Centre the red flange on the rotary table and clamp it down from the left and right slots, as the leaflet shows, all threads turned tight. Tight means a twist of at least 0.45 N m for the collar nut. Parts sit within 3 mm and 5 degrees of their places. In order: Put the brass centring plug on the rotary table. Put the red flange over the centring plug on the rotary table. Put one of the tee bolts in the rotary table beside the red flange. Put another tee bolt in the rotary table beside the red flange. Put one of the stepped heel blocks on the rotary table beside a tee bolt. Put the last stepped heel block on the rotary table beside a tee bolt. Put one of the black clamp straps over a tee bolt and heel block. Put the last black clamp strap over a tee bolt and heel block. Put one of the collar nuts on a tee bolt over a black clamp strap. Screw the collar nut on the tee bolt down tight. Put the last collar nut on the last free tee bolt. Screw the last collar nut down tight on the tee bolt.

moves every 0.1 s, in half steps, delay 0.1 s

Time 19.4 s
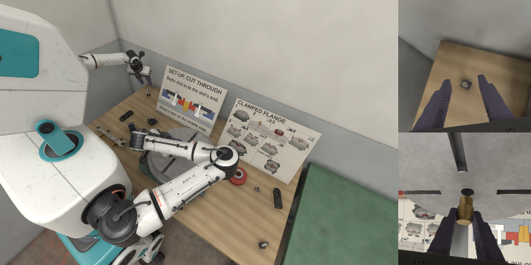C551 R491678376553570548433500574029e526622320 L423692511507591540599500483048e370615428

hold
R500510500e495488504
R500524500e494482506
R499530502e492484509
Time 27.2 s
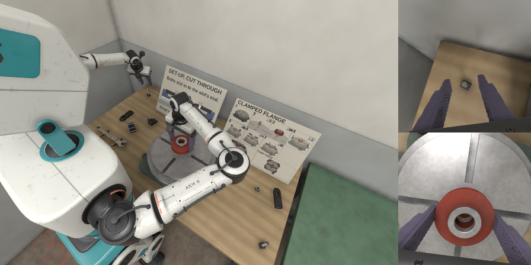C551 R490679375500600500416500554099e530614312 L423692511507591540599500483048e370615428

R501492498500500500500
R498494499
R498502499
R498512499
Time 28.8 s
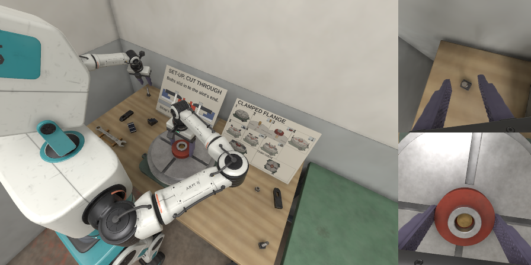C551 R490689375500600500416500554099e531618312 L423693511507591540599500483048e370615428

L497554505
L499548502500500500460
L500528500500500500460
R499496497 L501510498500500500460
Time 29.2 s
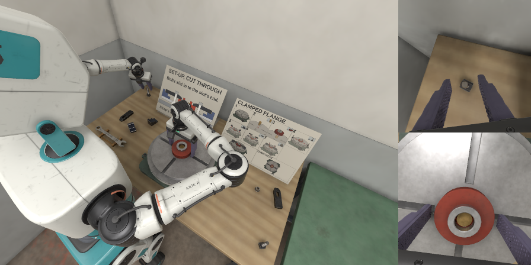C551 R490688376500600501416500554122e531618312 L422703512506591540599500483048e372621428

R499468497
R504436493500504500460 L500500500500500500460
R522422474500520500460 L499498502500500500475
R543430451500538500460e521464442
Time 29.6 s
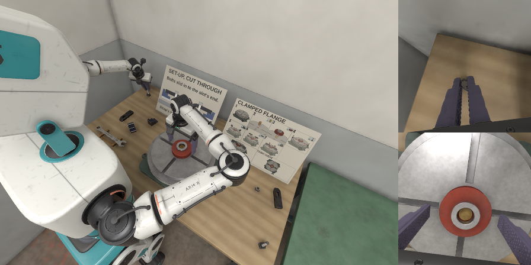C551 R491679374500600501418500557122e531615311 L422704512507591540599500483011e372622428

R563466431499556502460e528482418
R574502417497568501460e531502399
R579520410497572501466e526514389
R579522410500574500500e516518389
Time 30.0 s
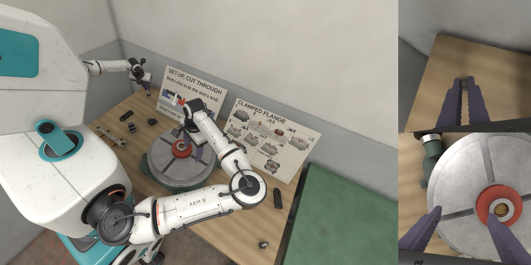C551 R505674359500600501450499587076e536611294 L422704512507591540599500483010e372621428

R578522412500574500500e507518388
R578522412498572499500
R578520412497572501500 L500500500
R579520410497572501500
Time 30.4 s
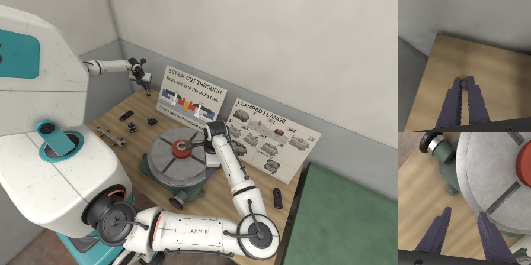C551 R522679340500600501503499600048e538615268 L422704512507591540599500483010e372621428

R579520410498572499500
R578522412498572499500
R579522413500572500500
R579520413500572500500
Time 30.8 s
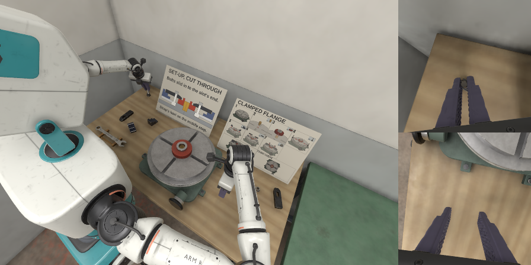C551 R539683320500600501555500583048e534621247 L422704512507591540599500483010e372621428

R578520412498572499500
R579520413498572499500
R579520413498572499500
R579522413498570499500
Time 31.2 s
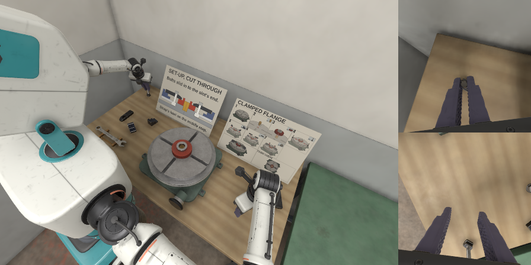C551 R556688301500600501591500542048e526624233 L422704512507591540599500483010e372621428

R579522413498570499500
R574520417500568500500
R561516430500558500500
R548510447498544499500
